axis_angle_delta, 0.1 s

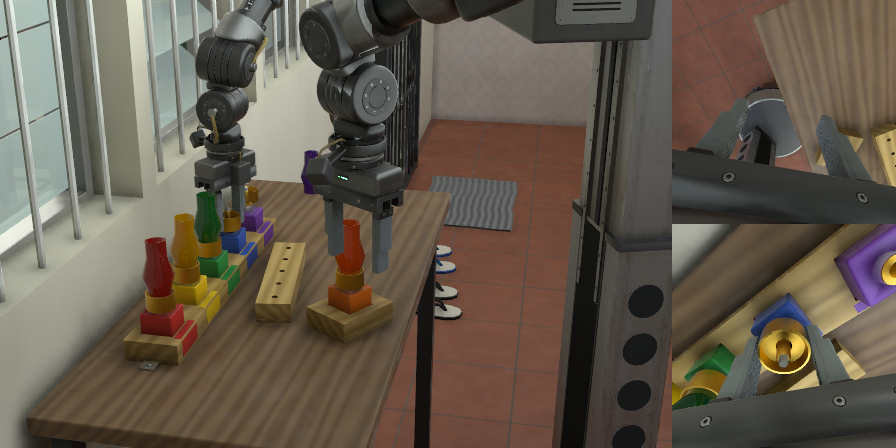R 562 -142 886, 0 0 -100, -69 -72 0, 44. L 409 369 1030, 0 0 -100, 60 -80 0, 67. Base. Camera 579 1465 1511, -12 -92 -37, -99 13 -1

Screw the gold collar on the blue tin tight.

right position: 0.0 0.0 0.0; rotation: -0.02 0.02 1.00 1.1; gripper: 3.7
left position: 0.0 0.0 0.0
base: 0.0 0.0 0.0
